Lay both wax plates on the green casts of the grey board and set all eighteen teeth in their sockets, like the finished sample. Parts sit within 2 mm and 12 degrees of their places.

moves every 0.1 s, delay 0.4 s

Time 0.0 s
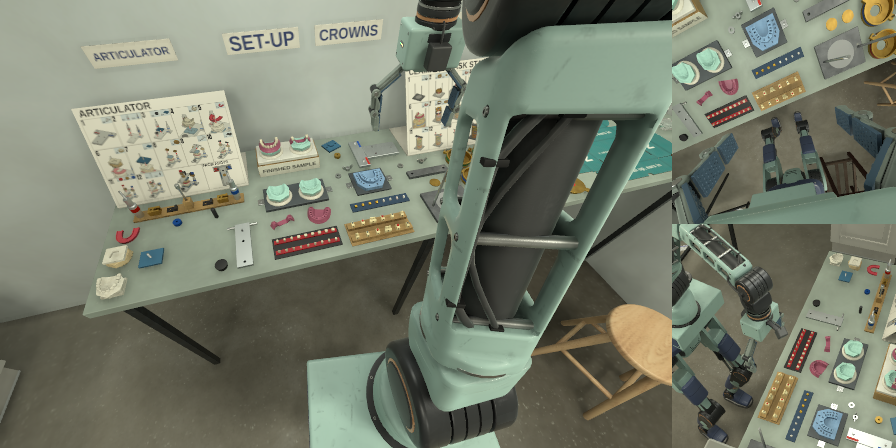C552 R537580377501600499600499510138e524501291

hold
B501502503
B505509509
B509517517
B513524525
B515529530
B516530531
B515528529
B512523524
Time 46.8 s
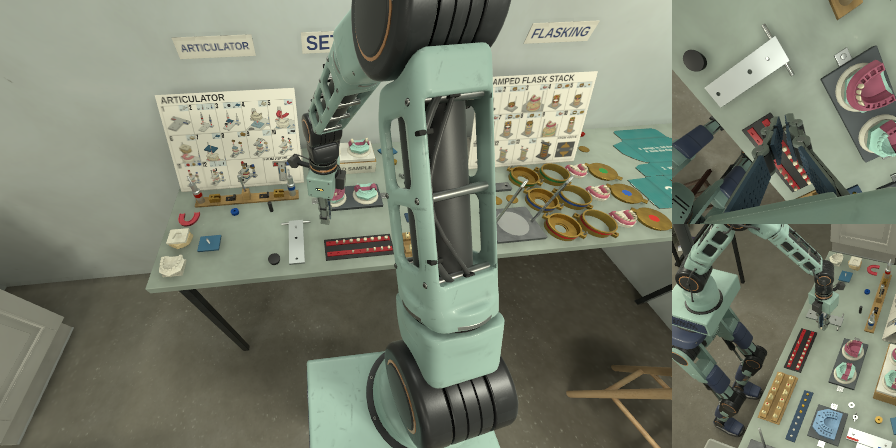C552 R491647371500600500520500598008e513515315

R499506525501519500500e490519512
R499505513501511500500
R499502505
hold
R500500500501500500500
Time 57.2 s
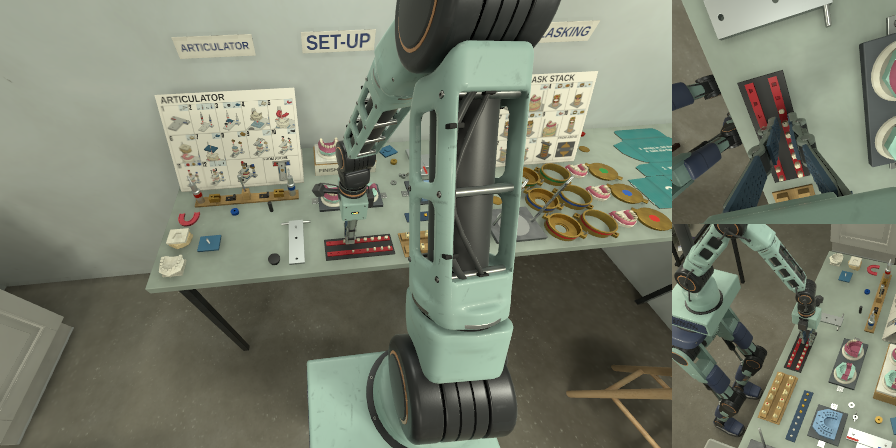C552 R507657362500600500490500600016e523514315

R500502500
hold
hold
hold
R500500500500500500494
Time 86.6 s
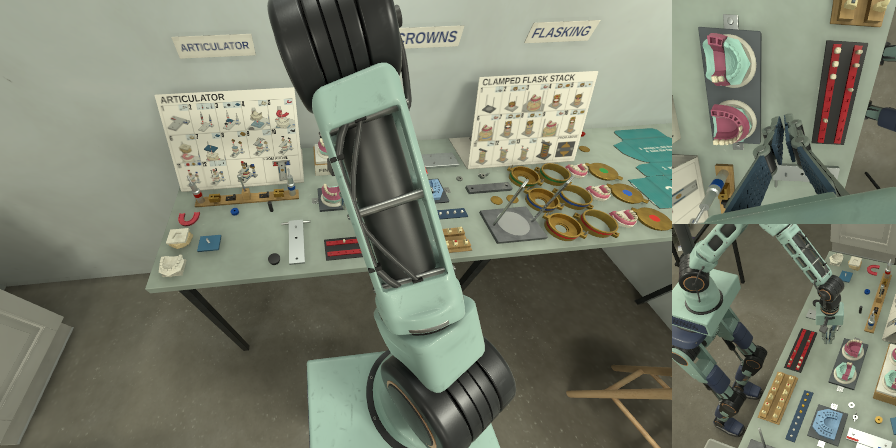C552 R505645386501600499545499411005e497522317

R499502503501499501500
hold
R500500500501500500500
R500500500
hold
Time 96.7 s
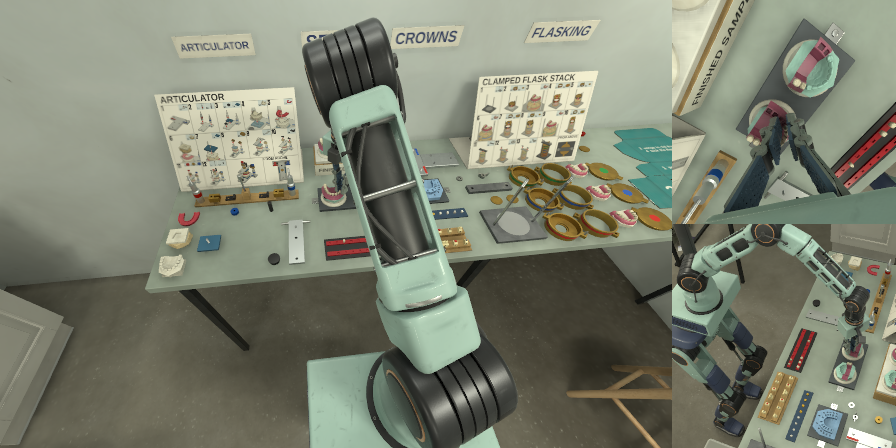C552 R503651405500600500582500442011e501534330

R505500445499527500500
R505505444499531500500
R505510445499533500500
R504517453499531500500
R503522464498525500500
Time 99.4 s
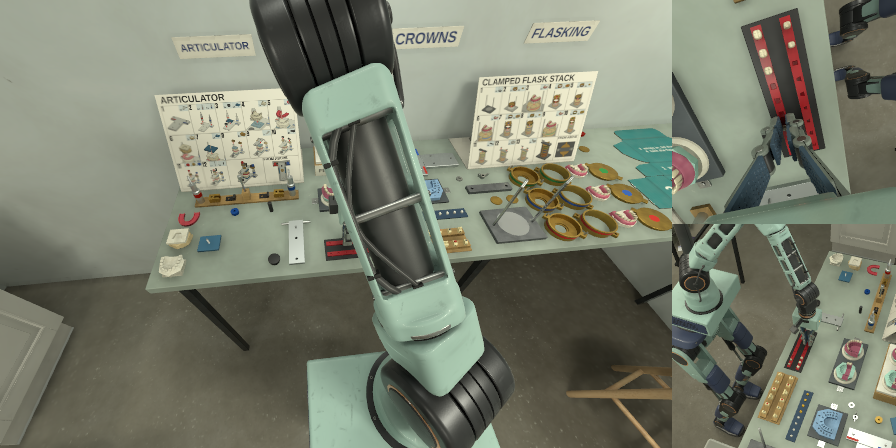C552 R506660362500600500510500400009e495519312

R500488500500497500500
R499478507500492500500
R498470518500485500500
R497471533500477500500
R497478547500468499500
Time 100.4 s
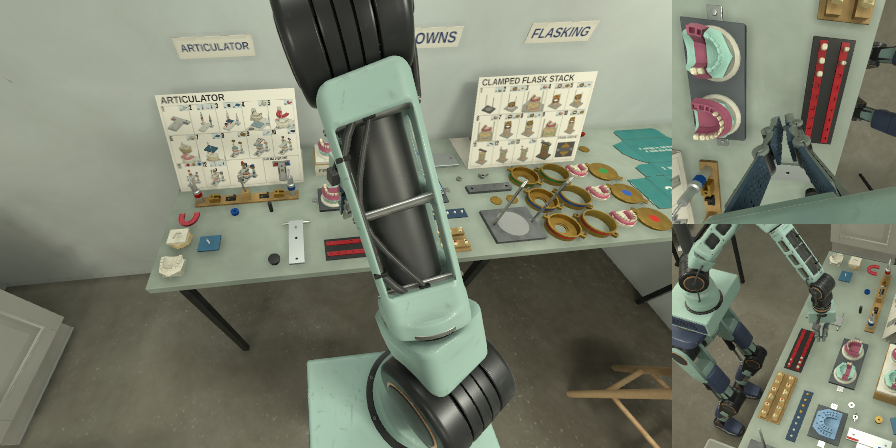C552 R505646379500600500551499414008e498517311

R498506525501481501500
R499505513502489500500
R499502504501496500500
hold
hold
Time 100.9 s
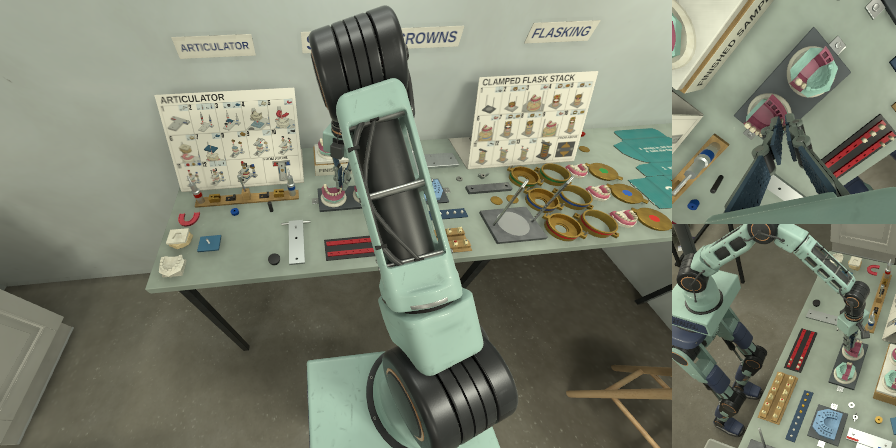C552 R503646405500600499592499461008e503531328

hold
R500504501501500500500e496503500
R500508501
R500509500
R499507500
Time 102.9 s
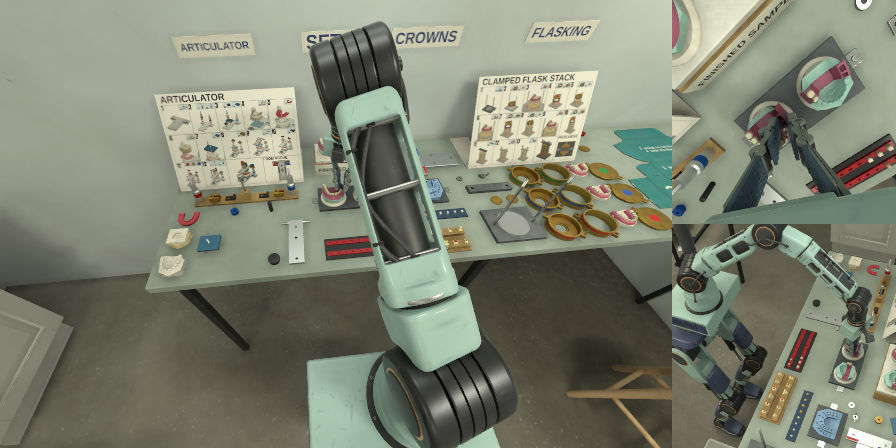C552 R503651407500600500594500467014e503535332

R500500500
hold
R500495500
R501487499500501500500
R508484489500504500503
R519489473500510500500
R528494461500517500500
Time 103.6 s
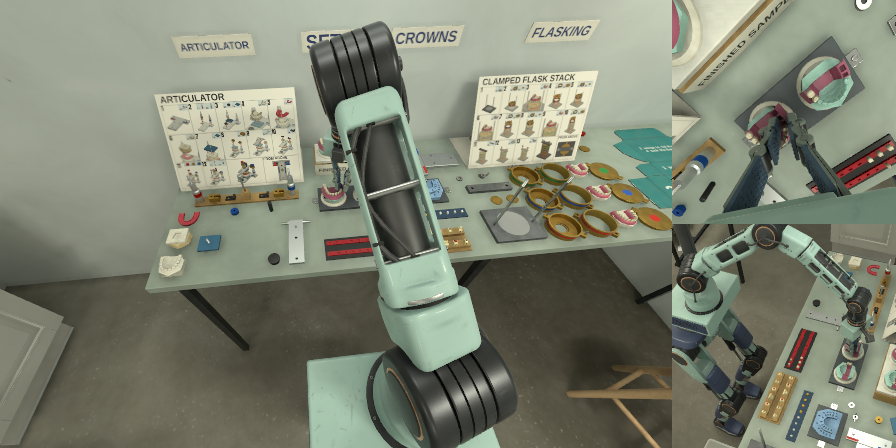C552 R503651407500600500594500467014e503535332

R534497454499523501500
R535499451499529501500
R537501449499535500500
R536503449499537500500
R535506451499536500500
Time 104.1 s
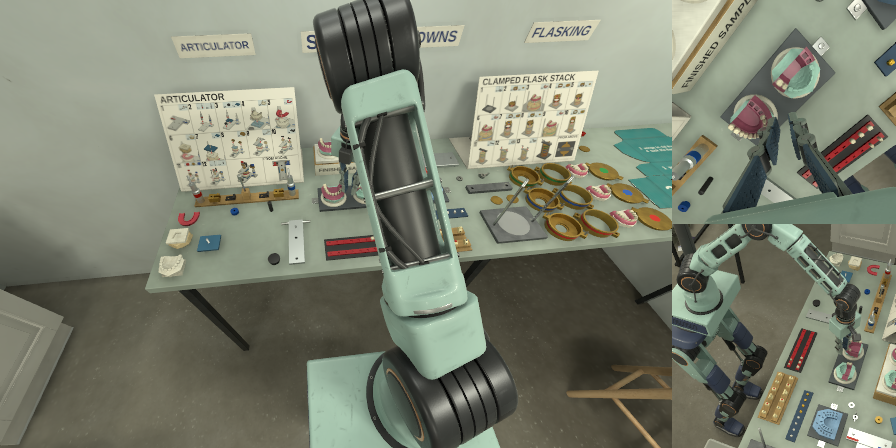C552 R511645397500600501588500453017e505525324

R533512455499532500500
R528519461499527499500
R520522473499520499500
R510520487499513500500
R504514496499508500500
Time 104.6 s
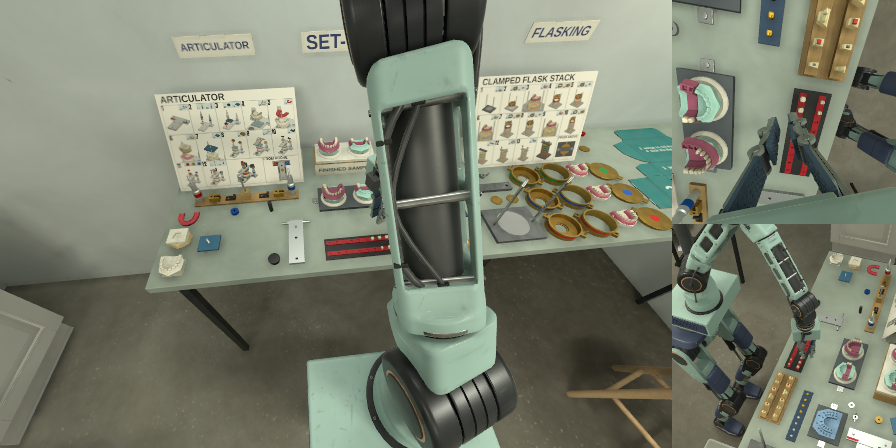C552 R528646372499600501550501413017e510513311

R501507499
hold
hold
R499501500
R498502499
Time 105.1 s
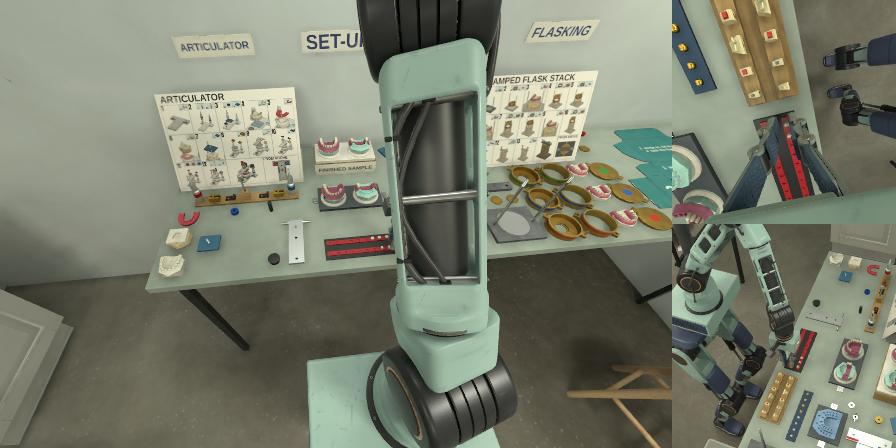C552 R539656356500600500510500400017e513514313

R499506499
R500509500
R500508501
R500505500
hold
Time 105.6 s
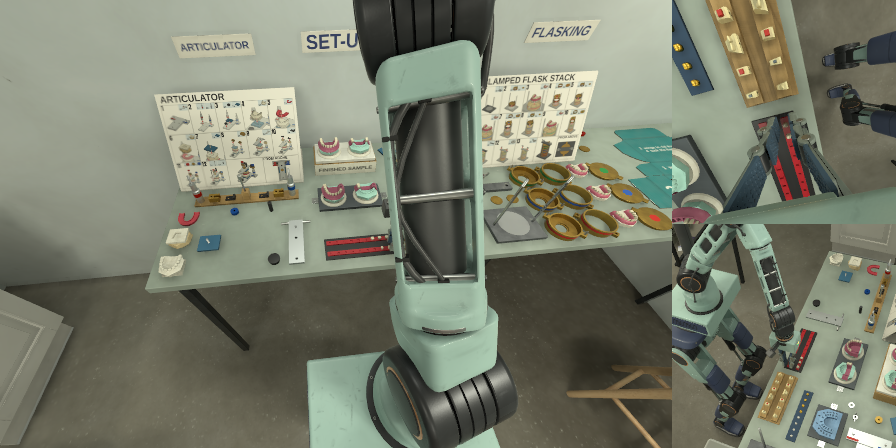C552 R538657356500600500510500400017e513514313

hold
hold
R500500500500500500492
hold
hold
hold
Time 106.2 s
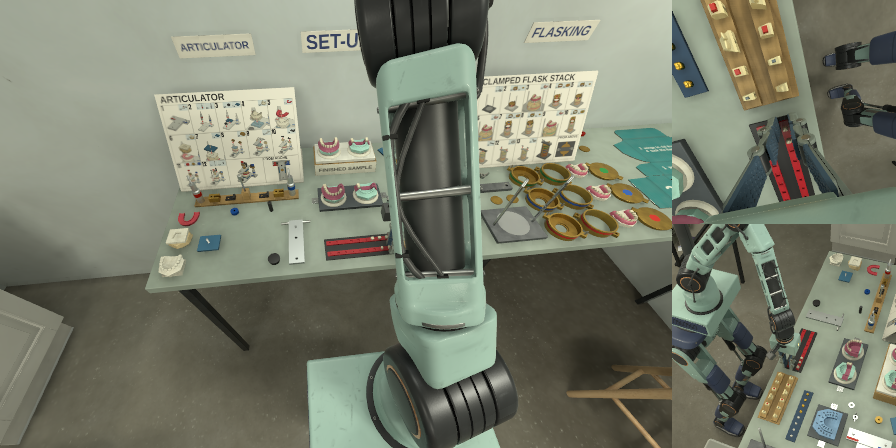C552 R538660356500600500510500400017e513516316

R500498500
R500491501500498500500
R498482503500495500500
R490473513500490500500
R482470525500484500500e488494489
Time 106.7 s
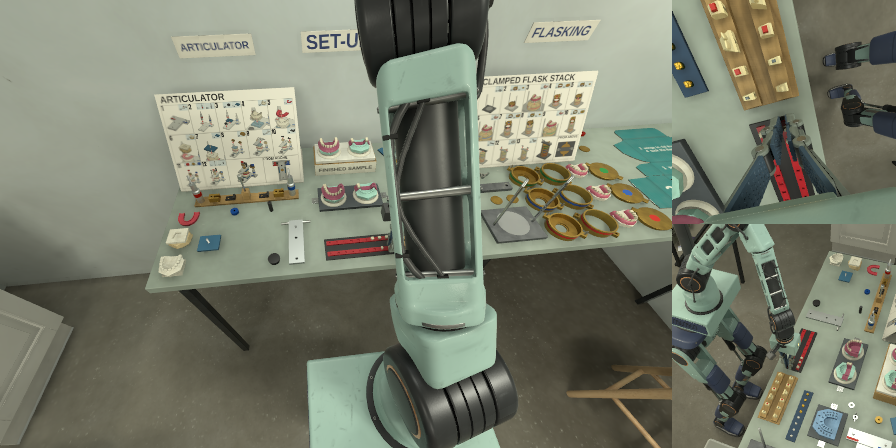C552 R538660356500600500510500400008e513516316

R474475538500476500500
R468484546500469499500
R466492550500463499500
R464497551500460500500
R464499552500459501500
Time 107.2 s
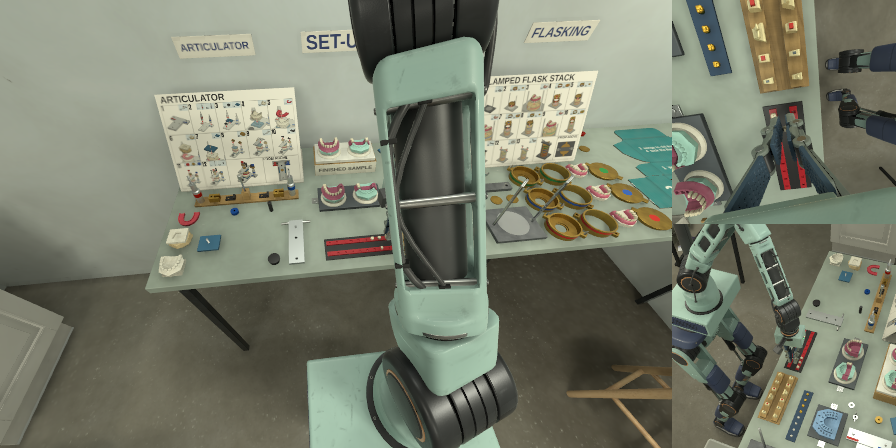C552 R534649362500600500525500403008e510512310

R466500550501462500500
R468501547501467500500
R472503541501473501500
R481505530501481501500
R489506518501487501500
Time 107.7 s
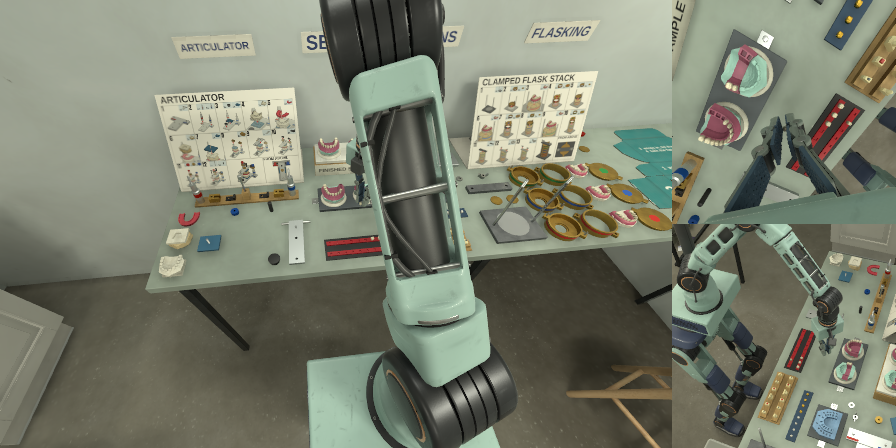C552 R516645389500600499581499442008e506521320

R494504508501493501500
hold
hold
hold
R500504500
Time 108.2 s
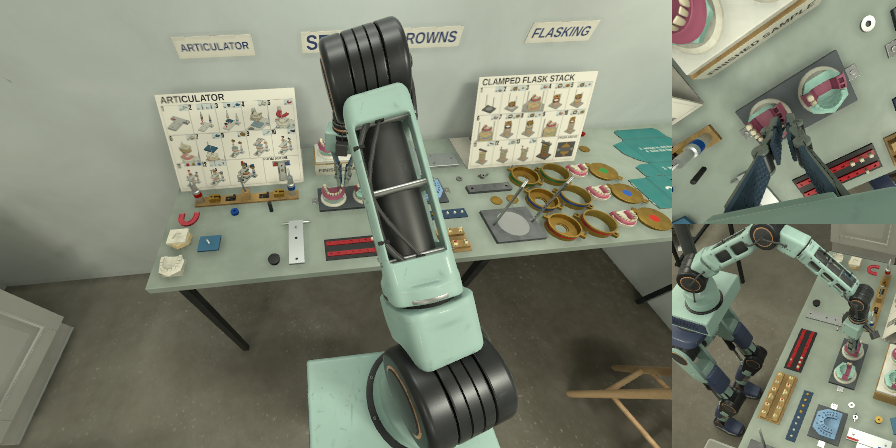C552 R504647408500600499598499482008e505534332

R499508500
R499508500
R500506500
R500505500
R500504500
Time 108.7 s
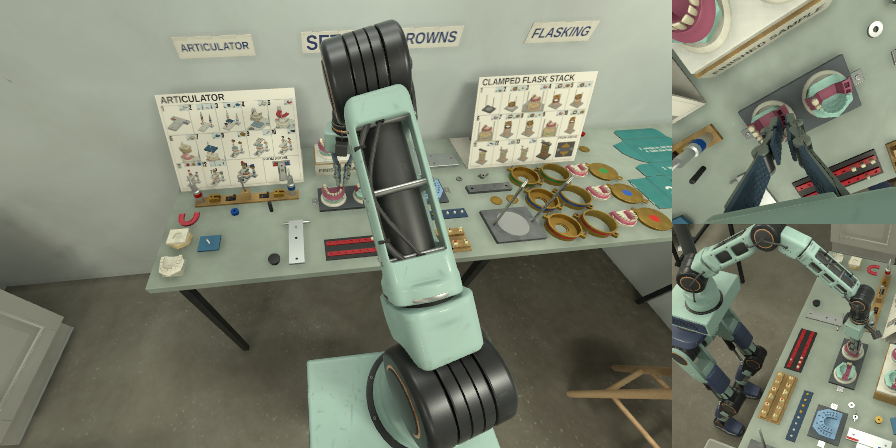C552 R503648409500600500599500486008e506535332

hold
hold
hold
hold
hold
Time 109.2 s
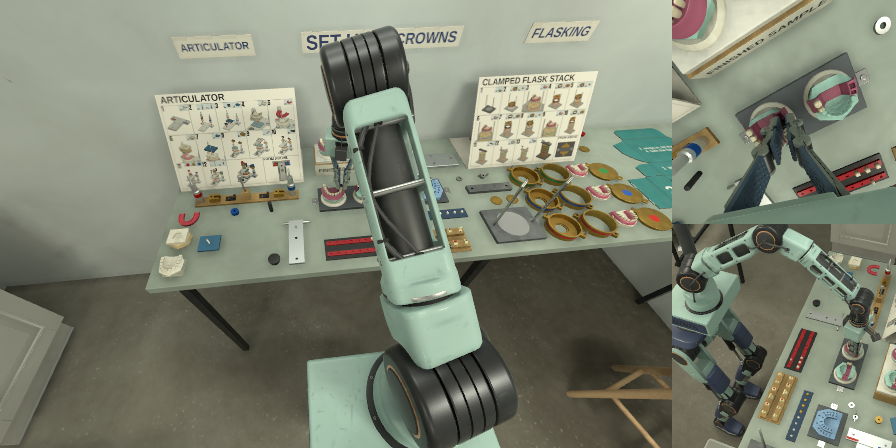C552 R503651409500600500599500486008e505536333

hold
hold
hold
R500500500500500500505
hold
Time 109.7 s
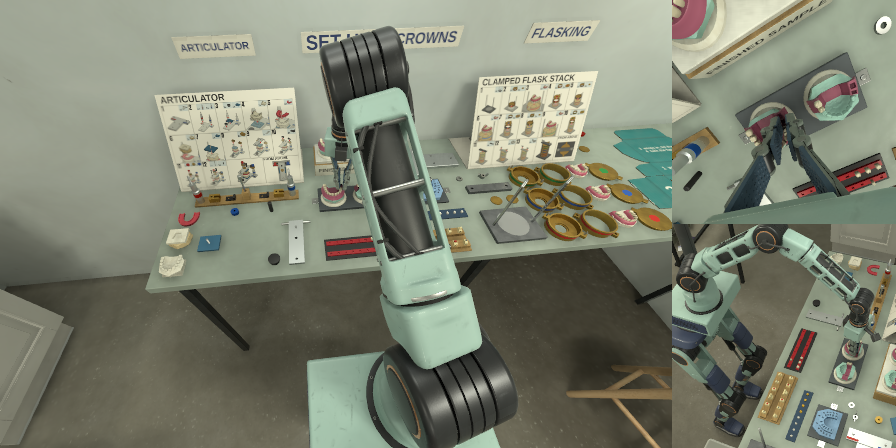C552 R503651409500600500599500486008e505536333

hold
hold
hold
hold
hold
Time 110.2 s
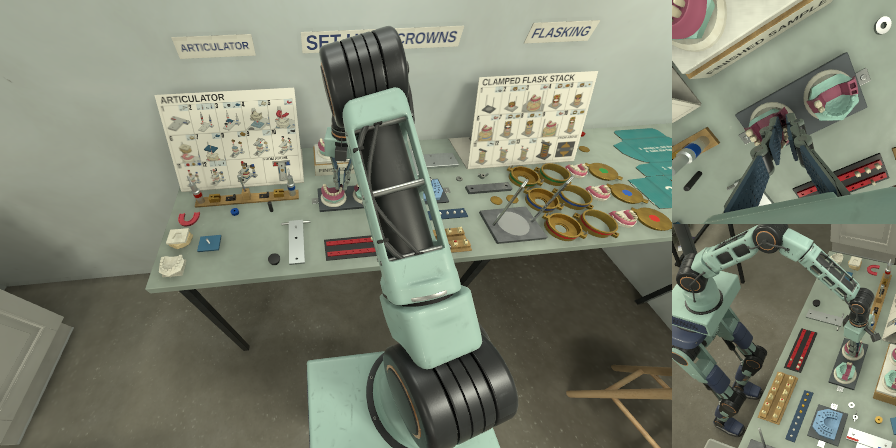C552 R503651409500600500599500486011e505536333

hold
hold
hold
hold
R500492500
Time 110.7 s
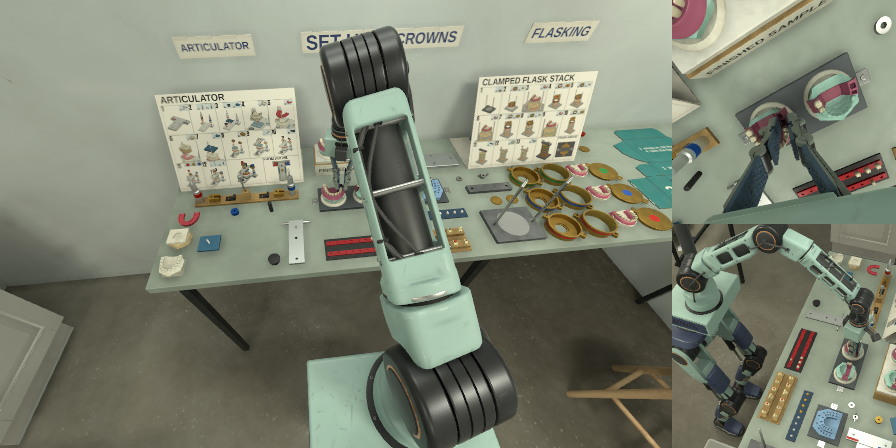C552 R503651409500600500599500486014e505536333

R502485498500502500503
R512486486500508500500
R523491471500515500500
R531495462500523500500
R534498457500530500500
R536501455499537500500
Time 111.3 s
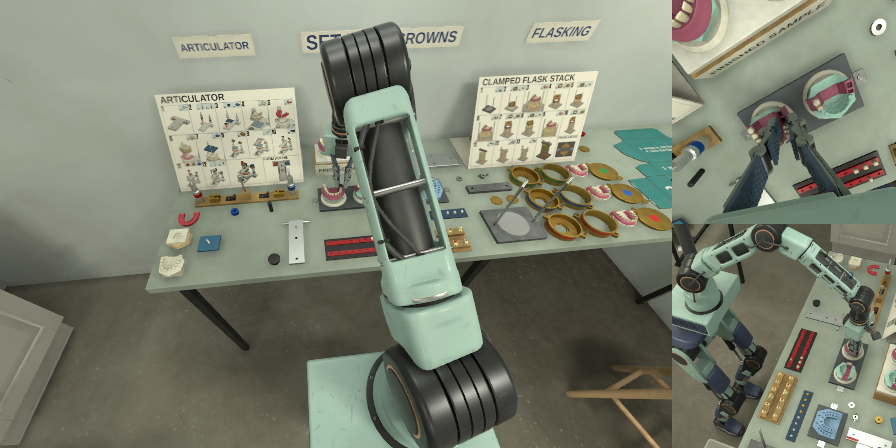C552 R503649409500600500599500485014e506534332

R535502455499542500500e500482479
R535506456499543500500e499486482
R534510458499541500500
R529516465499535500500
R522521473499528500500
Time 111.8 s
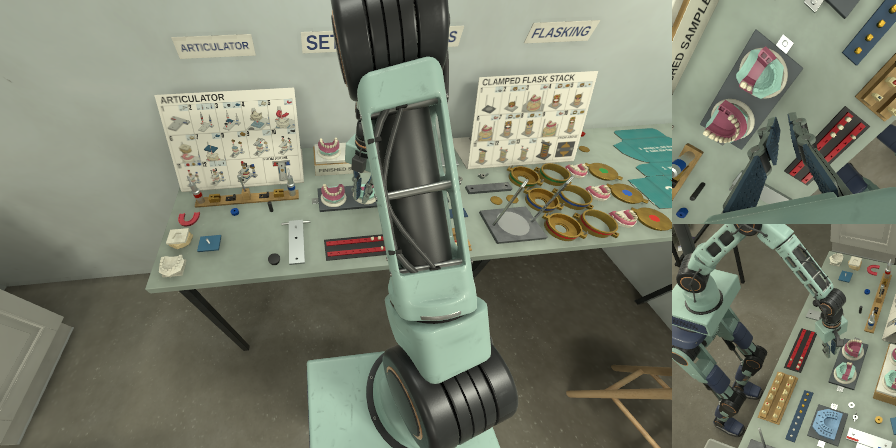C552 R517646390500600501585501447016e509520320

R513521484499520500500
R506516494499512499500
R501509498499506499500
hold
R500500500
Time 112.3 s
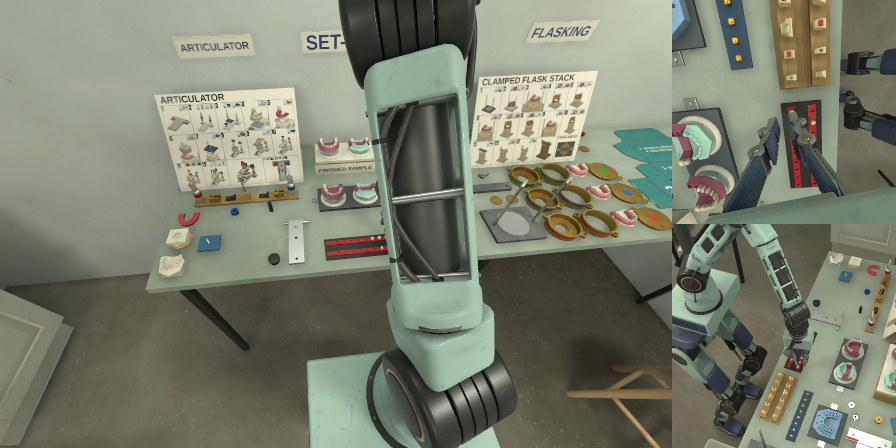C552 R535651368499600501526501403016e510516315

hold
R500501500
R500505500
R500509500
R500509500
R500505500
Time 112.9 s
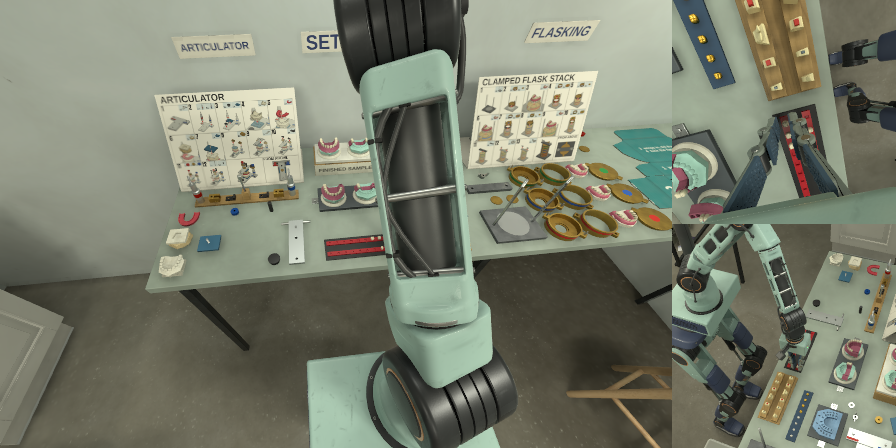C552 R537657365500600500509500400017e510518317

R501502500
hold
hold
hold
R500500500500500500493
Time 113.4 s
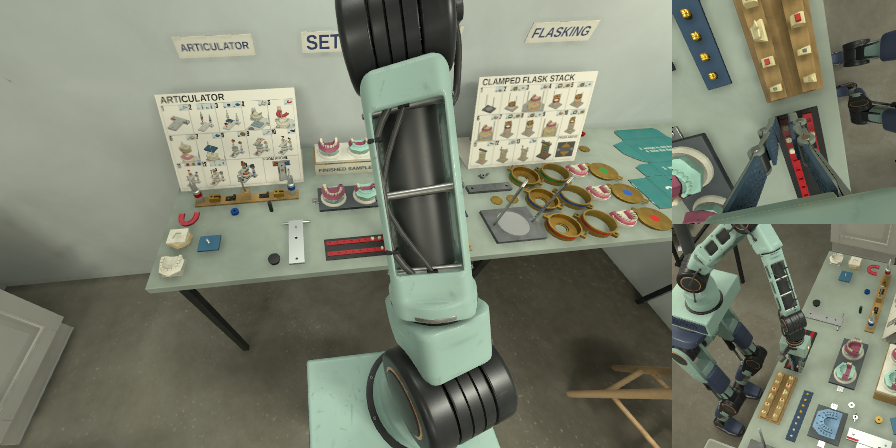C552 R537660365500600500509500400016e510520320

hold
hold
hold
R499496500500499500500
R499488500500497500500
R496479505500492500500
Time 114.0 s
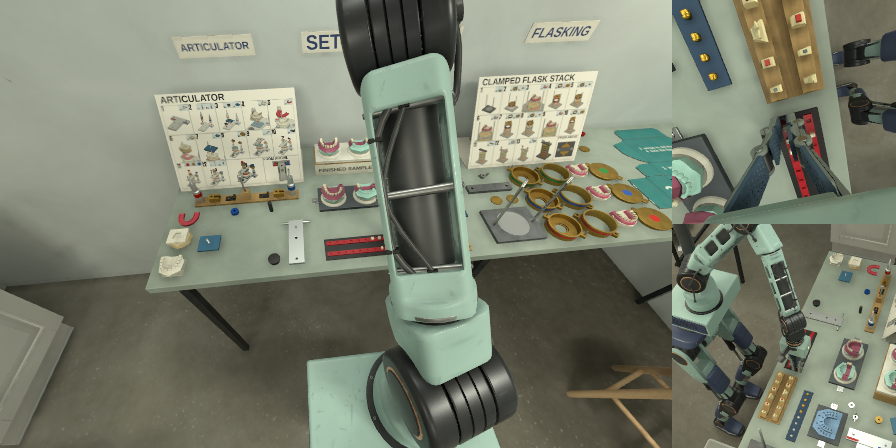C552 R537660365500600500510500400010e510520320

R489471515500485500500
R479472526500477500500
R471478537500469500500
R466487544500462500500
R465493546500457500500
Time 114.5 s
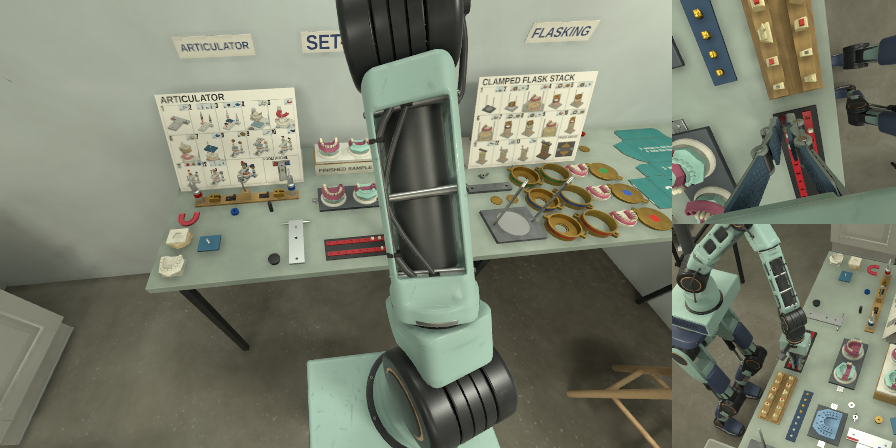C552 R536655366500600500516500401010e510517317

R465497546500455500500
R464499547501455500500
R466502544501459500500
R471503538501467501500
R478503529501475501500
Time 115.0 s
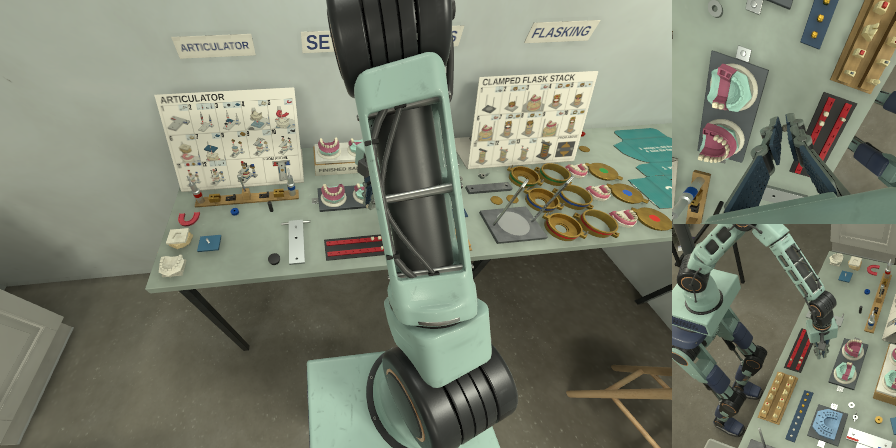C552 R523645384500600500564500423010e508520319

R486505519501482501500
R492505510501489500500
hold
R499500500501500501500
hold
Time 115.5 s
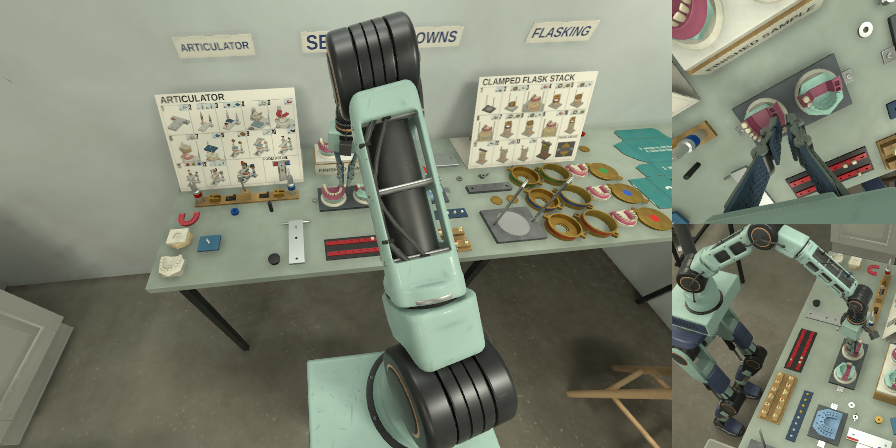C552 R505646408500600499600500491010e507533332

hold
hold
R500501501
R500503502
R500507501
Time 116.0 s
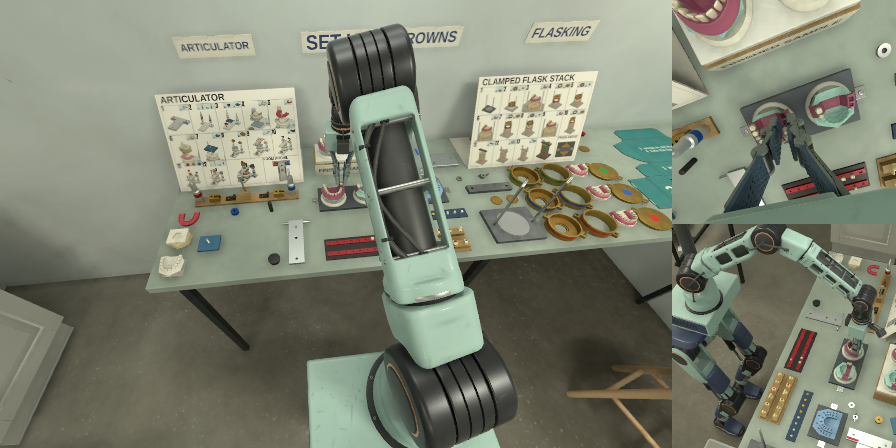C552 R503647411500600500600500501010e507535333

R500510500
R500509500
R500506500
hold
R500501500
hold
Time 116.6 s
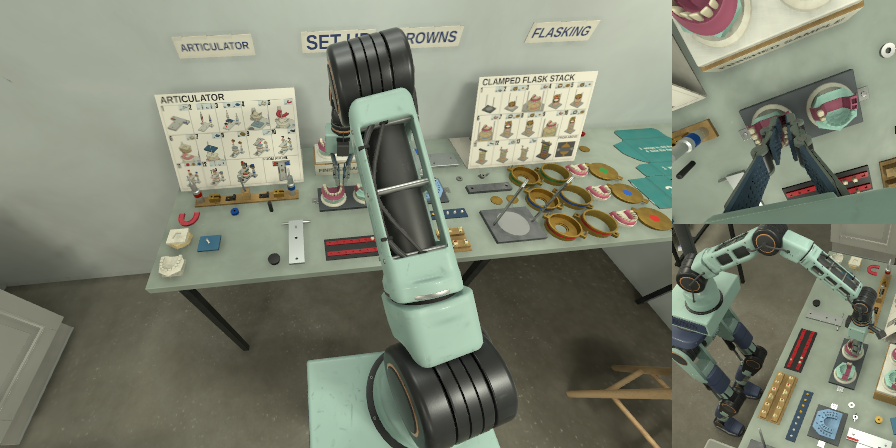C552 R503650411500600500600500500010e507537334

hold
R500500500500500500506
hold
hold
hold
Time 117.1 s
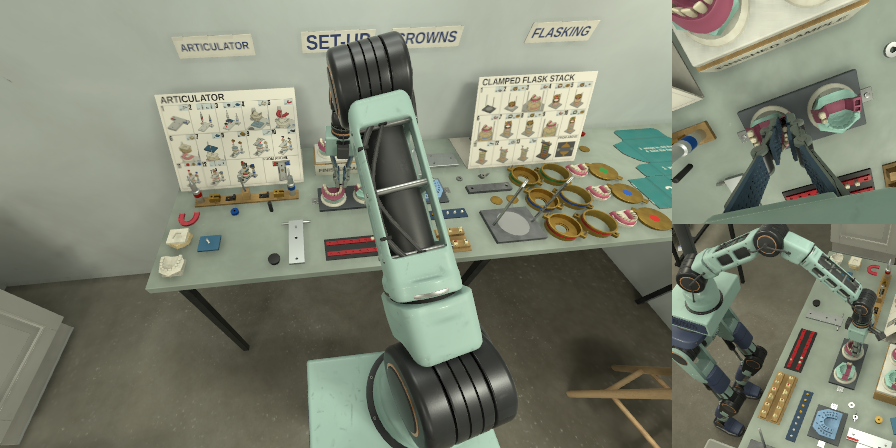C552 R503651411500600500600500500010e507538335

R500498500
R500491499
R502485496500502500500
R511486483500510500500
R520491469500518500500e499474479
R527495458500526500500
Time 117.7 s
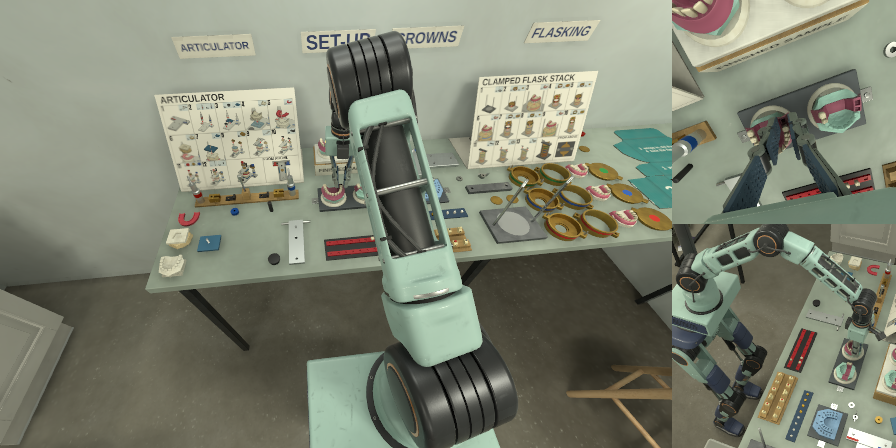C552 R503651411500600500600500500016e507537335

R529498455499533500500
R531501453499542500500
R530503453499547500500
R529506454499547500500
R529510455499545500500
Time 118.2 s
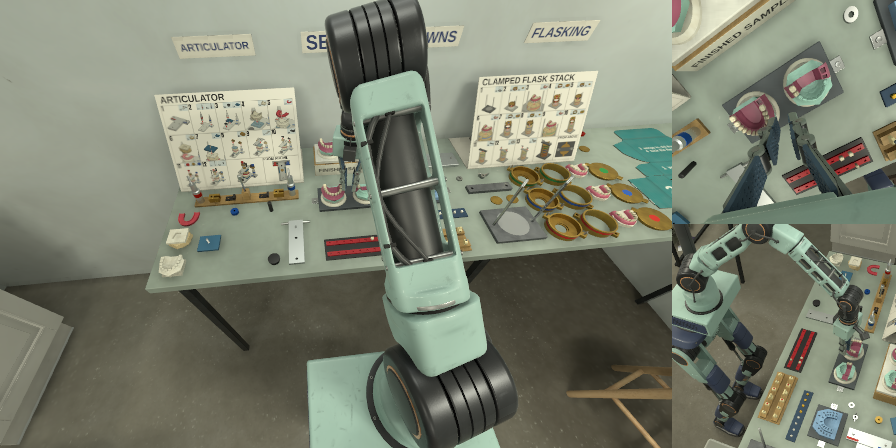C552 R510645399500600501597500476016e507526326

R525517462499539500500
R519521471499531500500
R512521483499522500500
R505516493499514500500
R501510498499507500500
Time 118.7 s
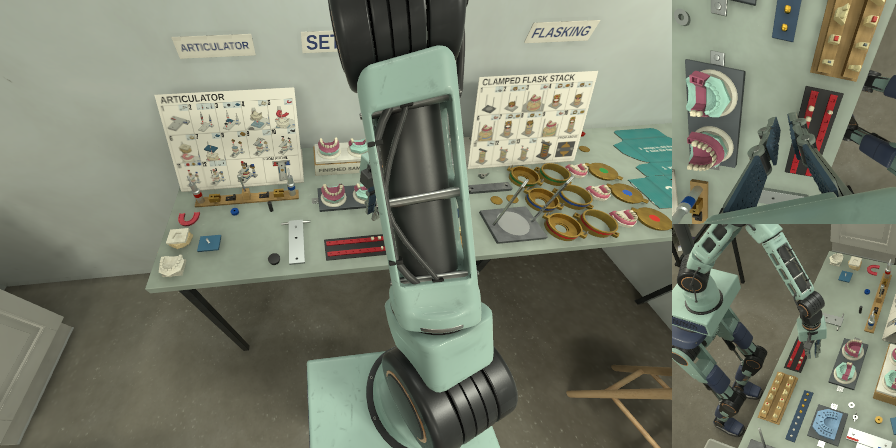C552 R526648373500600501546501411016e508515313

hold
hold
hold
R500505500
R500509500
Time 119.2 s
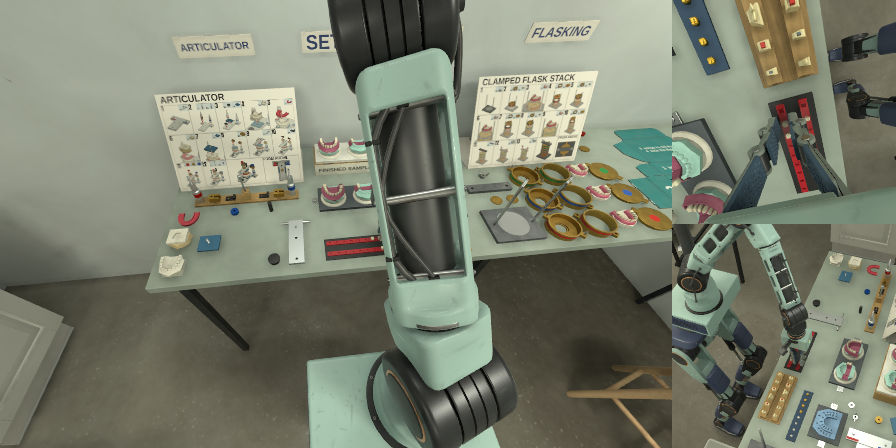C552 R532657364500600500509500400016e508517316

R500508500
R500505500
hold
hold
hold
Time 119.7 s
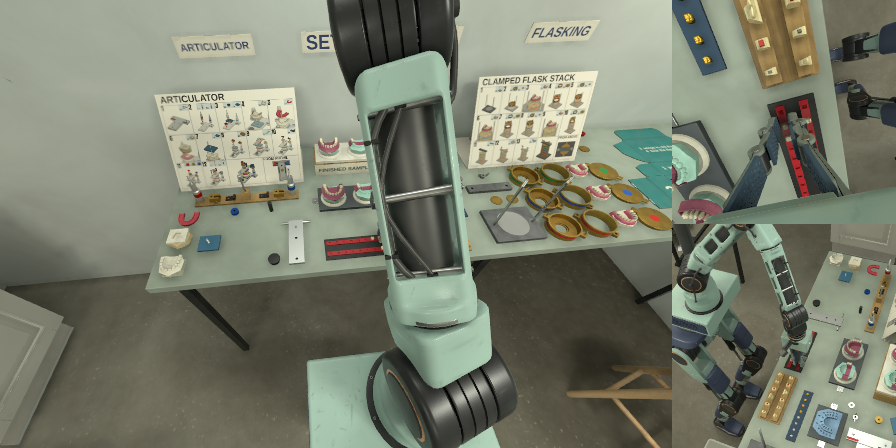C552 R532659364500600500510500400016e508518317

R500500500500500500493
hold
hold
hold
R500496500500499500500
R500489500500498500500
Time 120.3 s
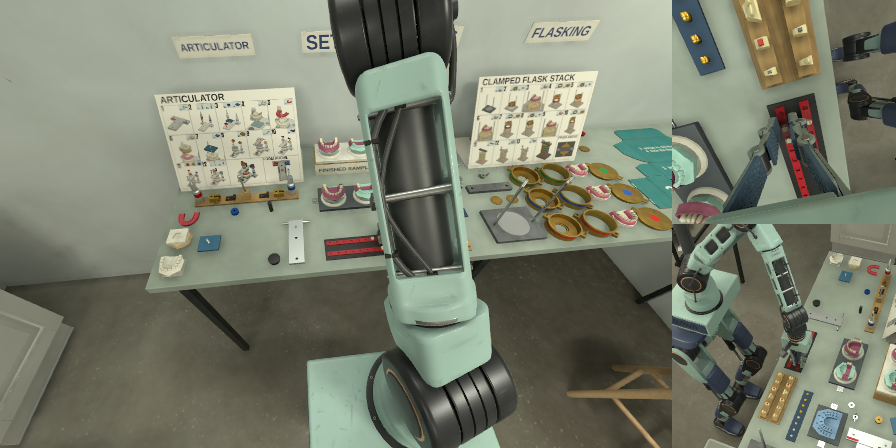C552 R532660364500600500510500400014e509519318

R497481504500494500500
R493475511500488500500
R487475521500481499500
R481479531500475499500
R475484538500469500500
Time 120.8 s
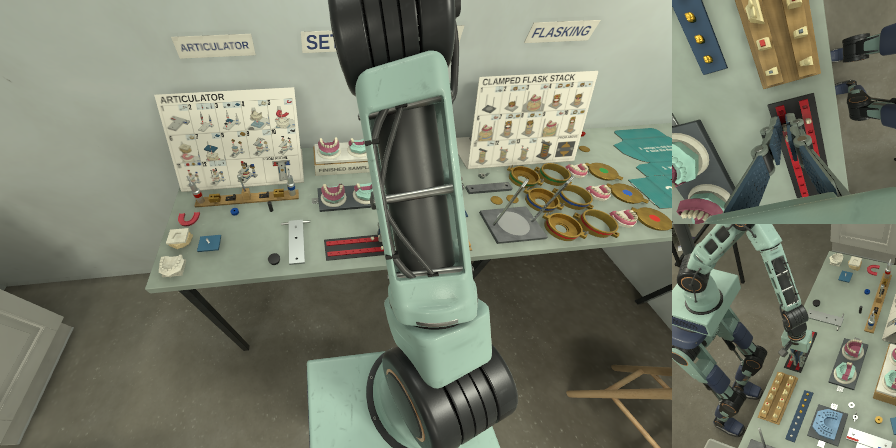C552 R532658364500600500511500401010e509518317

R474490541500463500500
R474495542500459500500e497517520
R474498543500457500500
R474500543501458500500
R475501541501462500500
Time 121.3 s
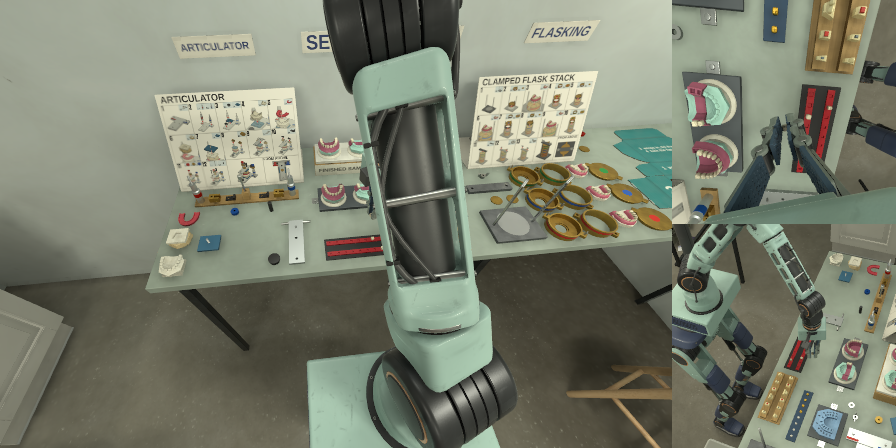C552 R524646378500600500549500413010e507517315

R476501539501466501500
R479503533501472501500
R485504525501479500500
R489505516501484500500
R495504509501490501500
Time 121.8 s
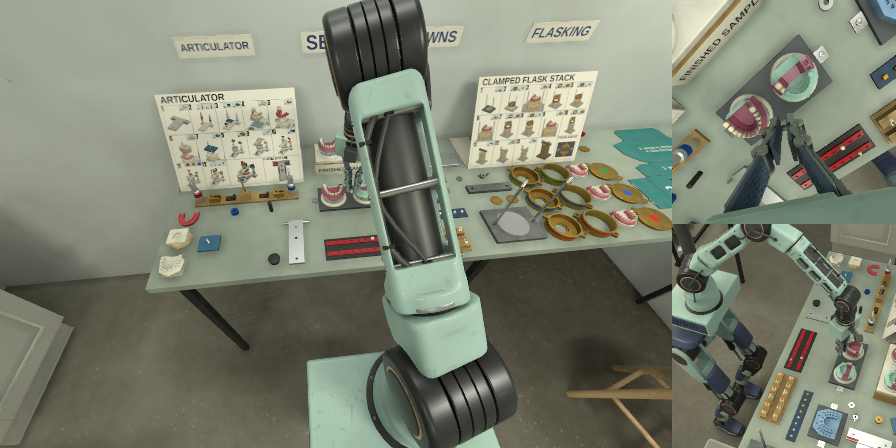C552 R511645399501600499594499466010e507528327

hold
R500500500
hold
hold
R499501500501500492500
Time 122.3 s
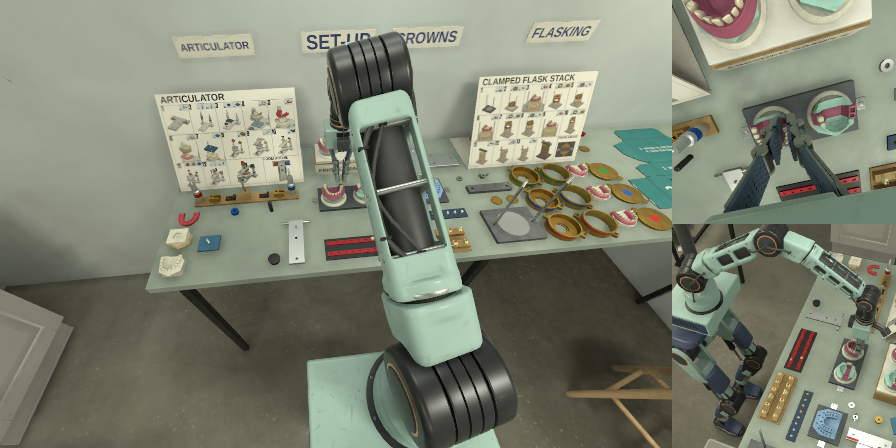C552 R502647414500600499599500510010e507538335

R498503500502500486500
R496507499501500489500
R499509500
R501508501
R500505500
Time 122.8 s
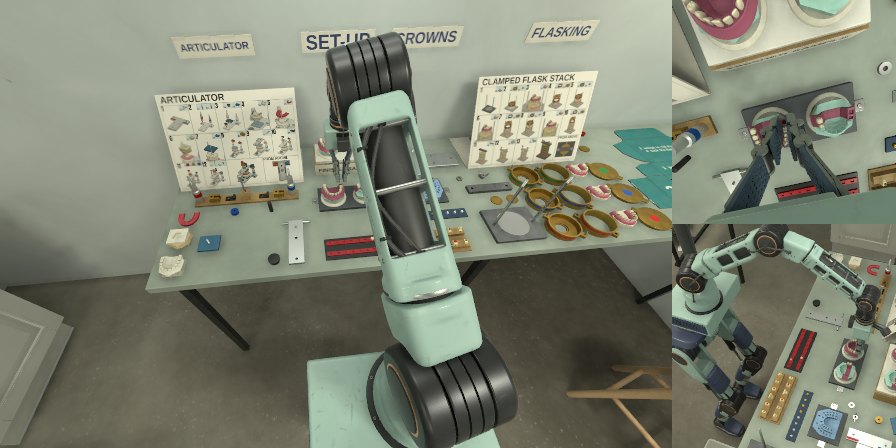C552 R502647414504600500599496511010e505538335

R500503500
hold
hold
hold
hold
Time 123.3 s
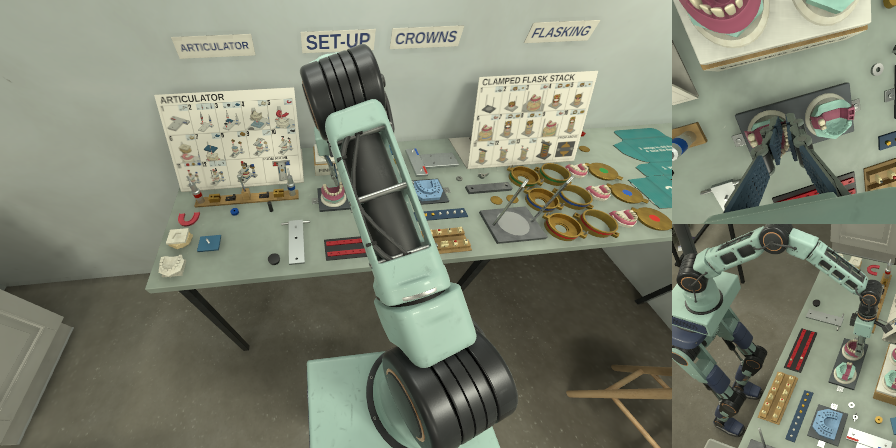C552 R502651414514599501598486511010e500541335

hold
hold
hold
R500500500500500500505
hold
